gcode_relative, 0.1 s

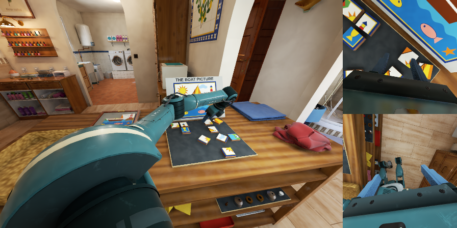R 357 -214 398, 0 0 -100, 0 -100 0, 110. L 595 459 61, -3 43 -90, 100 7 0, 58. Base. Head 57 30. Camera 79 76 443, 47 73 -50, 84 -55 0

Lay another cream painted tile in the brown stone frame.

M100 (base) 1.4 -0.1 0.0
